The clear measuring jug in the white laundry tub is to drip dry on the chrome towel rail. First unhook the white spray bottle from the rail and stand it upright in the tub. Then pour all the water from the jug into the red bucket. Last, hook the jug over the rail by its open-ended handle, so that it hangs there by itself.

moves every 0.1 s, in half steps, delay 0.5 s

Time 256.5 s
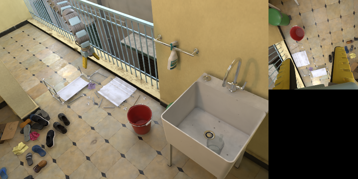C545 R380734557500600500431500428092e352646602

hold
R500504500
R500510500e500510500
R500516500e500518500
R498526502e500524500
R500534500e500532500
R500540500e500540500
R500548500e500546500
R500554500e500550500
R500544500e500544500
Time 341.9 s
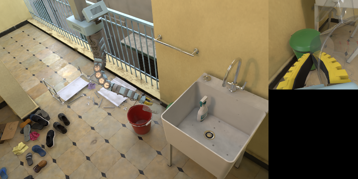C545 R481908592584551483492480402001e376861626

R506486480
R498500496500500504500
R498502502500500500500
hold
R502498498
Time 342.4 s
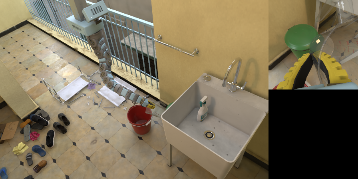C545 R485898574575566495513478403001e391849612

hold
hold
R500498500
R500494500
R500488500e500484500
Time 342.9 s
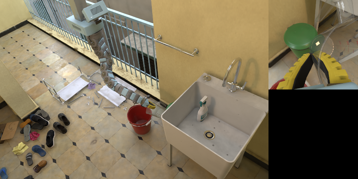C545 R485898574574567495514478403001e392848612

R500480498e500476500
R500474498
R502468500e498476500
R500464502e498468500
R498464498e498466500
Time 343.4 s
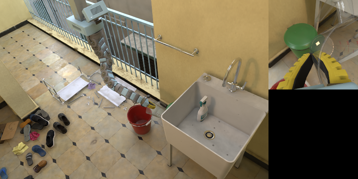C545 R485897574574567496514478403001e392846612

R498474498
Re506484504
Re507492507
Re507492507
Re507492507
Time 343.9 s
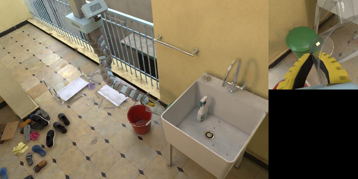C545 R485888574574567495514478403001e391838611

Re507492507
Re507492507
Re503498506
R500482500
R502482498e502482502
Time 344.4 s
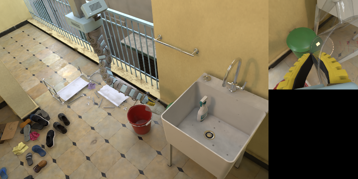C545 R485886574574567495514478403001e391837611

R500474500
Re500478502
R500478500e502472502
R502464500e502462502
R500460498
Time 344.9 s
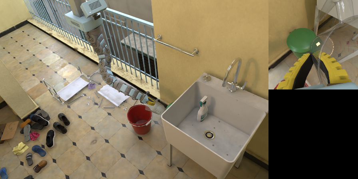C545 R485884574574567495514478403001e391835611

Re504474502
Re502492502
R502490500e504486504
R502472498e502472504
R500460500e500460502
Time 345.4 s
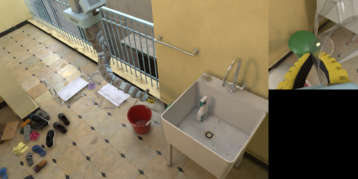C545 R485875574574567495514478403001e391827611

R498470500
R498490500e506486504
Re502500504
R502486500e503488506
R500466498e502468504
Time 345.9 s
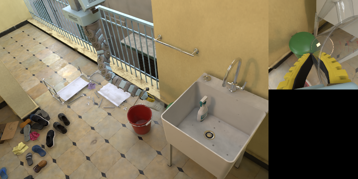C545 R485870574574567495514478403001e391820611

R500462498e500462502
R500460500e500460502
R500454500e498456500
R500454498e498456500
R500454498e500458500
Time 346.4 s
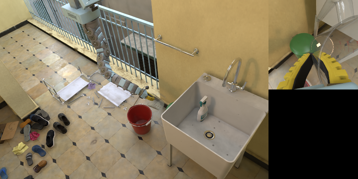C545 R485865574574567495514478403001e391815611

R500456500e498458500
R500460500e500460502
R500458500
Re504470502
Re502490502
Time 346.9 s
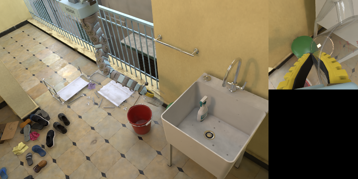C545 R485853574574567495514478403001e392804611

R502478502e504472504
R502460498e502456502
R500460498e500458500
R498468500e498468502
R500462500e500466502
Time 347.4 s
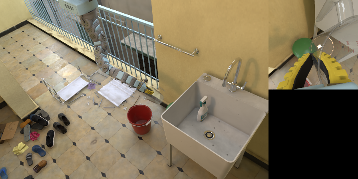C545 R485846574574567496514478403001e391797611

R502456500e500458500
R500464498e498464500
R498464500e498464500
R500458500e498460502
R502456500e500456500
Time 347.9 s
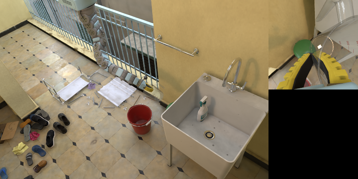C545 R485835574574567495514478403001e392786612

R500460500
Re500482502
R498476500
Re500478502
R500476498e504470502
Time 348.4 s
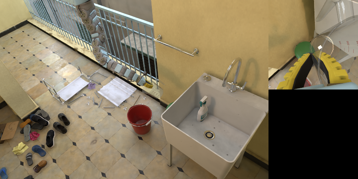C545 R485824574574567495514478403001e392774611

R502466502
Re498476502
R498474500e502470502
R502462498e502462502
R500460498e500460502
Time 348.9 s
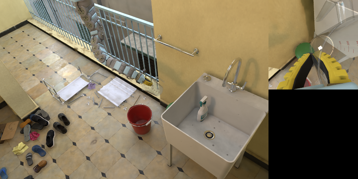C545 R485817574574567496514478403001e392768611

R500460502e500460502
R500460500e498462500
R500468498e500470500
R500474500e502472502
R500476500e502472504
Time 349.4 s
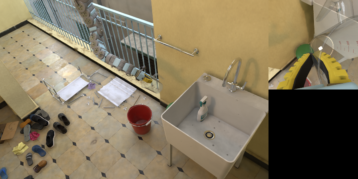C545 R485808574574567495514478403001e392759612

R500482500e500480502
R500488500e500490502
hold
R500496500
hold
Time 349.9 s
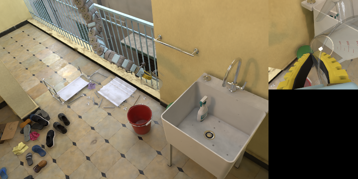C545 R485800574574567495514478403001e392749612

hold
hold
R509486509498496504500
R520472522495490510500
R531458533493486513500
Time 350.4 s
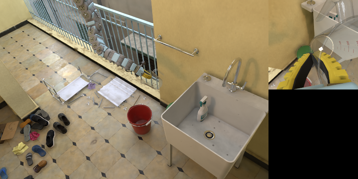C545 R485798574574567495514478403001e392748612

R537450543491482517500
R542442550490480519500
R546438550490478519500
R546436550490478521500
R546438550490478523500
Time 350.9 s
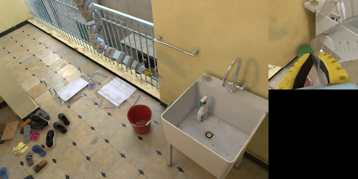C545 R489793578570571497521476405001e396743611

R546438552488478523500
R546436552488478521500
R542442548490480519500
R539448541493482517500e578468523
R527462532493486515500e564478521
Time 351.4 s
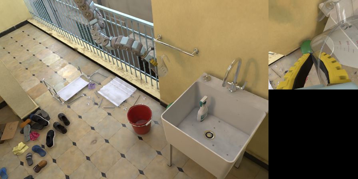C545 R500777592555584502544473414001e412728613

R520470524495490510500
R511484513
hold
hold
R500500502
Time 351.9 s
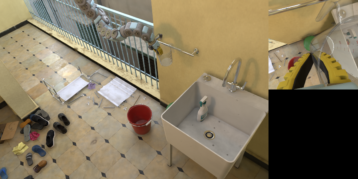C545 R511762604539592502562475426001e433717619

R502500504
R515500515
R530500531500500502500
R541502541
R544504548
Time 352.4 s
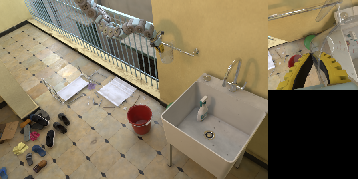C545 R512761606537593502564476427001e435716621

R542506546
R535508535
R524522524502500496500
R515538515505500492500
R507548507505500490500
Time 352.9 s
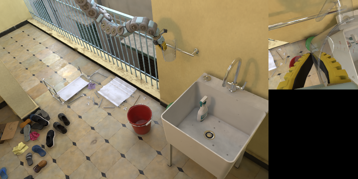C545 R520762615536593503565477427001e444716628

R504550502507500491500
R502550502507500491500
R504550504507500491500
R504548504509502491500
R506544504509502489500
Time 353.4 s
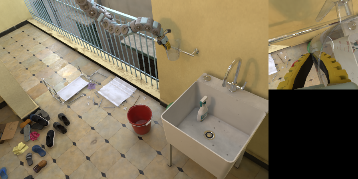C545 R527770621539592506564477427001e447721633

R507540507509500489500
R507538509509500489500
R509534509509500487500
R507534509509502489500
R508526505509502489500
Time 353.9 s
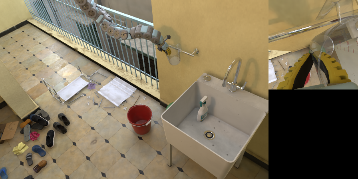C545 R528784623546588513562479425001e444731632

R508516505507500491500
R504510502505500492500
R506506504505500492500
R506506504507500493500
R506504502507500493500
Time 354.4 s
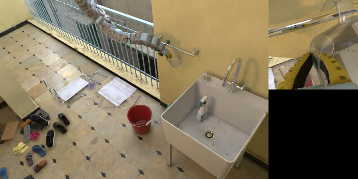C545 R531794625554581521560480423001e442739633

R506504502507502493500
R506506504505502492500
R503508506505500492500
R503508506506500495500
R504506502506500495500
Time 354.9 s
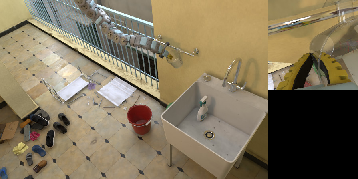C545 R532796627559577526559481422001e441742632

R506504504504500494500
R502504502502500496500
hold
hold
R500500500500500500534
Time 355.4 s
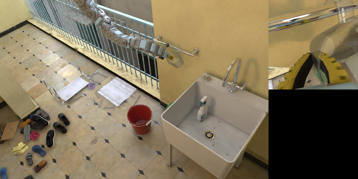C545 R534798628563571530558482420001e440745632

hold
hold
hold
hold
hold
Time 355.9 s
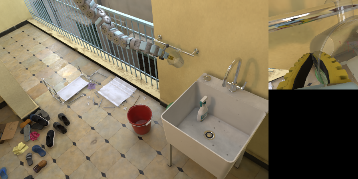C545 R534799628565570531558482420011e440746632

R491484493
R481468484
R472460478e472484478
R470452479
R466448475
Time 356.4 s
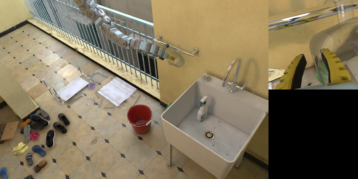C545 R534799628565570531558482420041e440746632

R462452471
R456460468
R447472464
R441484461
R441496461
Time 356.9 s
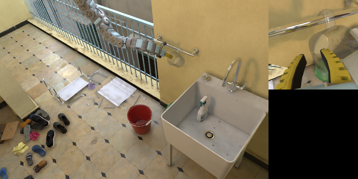C545 R526787622565570530557482420041e431742625

R450504468
R466502477
R483498489
R494500496
hold
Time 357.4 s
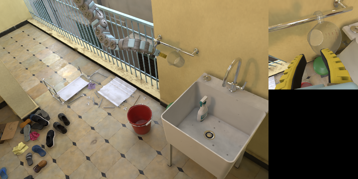C545 R512779613565570530557482420041e418741617

hold
hold
hold
hold
hold
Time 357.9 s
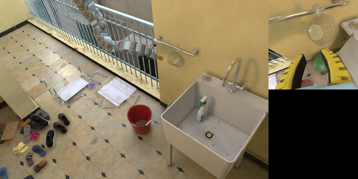C545 R508780610565570531558482420041e414742614

hold
hold
hold
hold
hold
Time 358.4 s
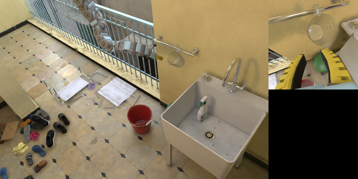C545 R508780610565570531558482420041e414742614

hold
hold
hold
hold
hold
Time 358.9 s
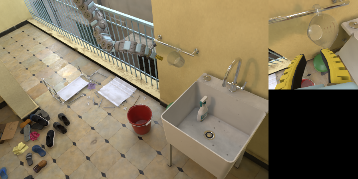C545 R508780610565570531558482420041e414742614

hold
hold
hold
hold
hold
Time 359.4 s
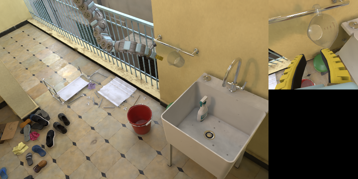C545 R508780610565570531558482420041e414742614

done
